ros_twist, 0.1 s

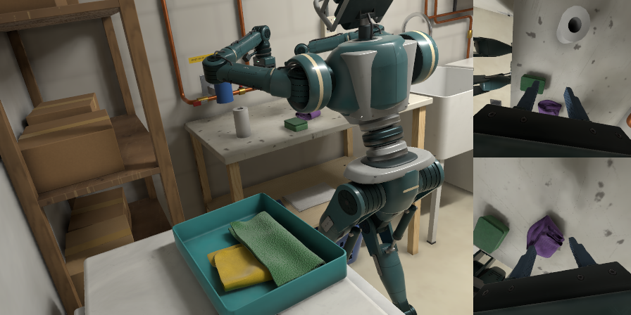R 504 -61 965, -9 5 -99, 80 -59 -10, 65. L 437 159 1071, 1 0 -100, 100 0 1, 49. Base. Camera -930 816 1390, 87 -31 -38, -38 -91 -14

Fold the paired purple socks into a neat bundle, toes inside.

right_twist: {linear: {x: -0.027, y: 0.000, z: 0.016}, angular: {x: -0.04, y: -0.05, z: -0.67}}
right_gripper: {position: 0.068}
left_twist: {linear: {x: 0.000, y: 0.000, z: 0.000}, angular: {x: 0.00, y: 0.00, z: 0.00}}
left_gripper: {position: 0.049}
cmd_vel: {linear: {x: 0.000, y: 0.000}, angular: {z: 0.00}}
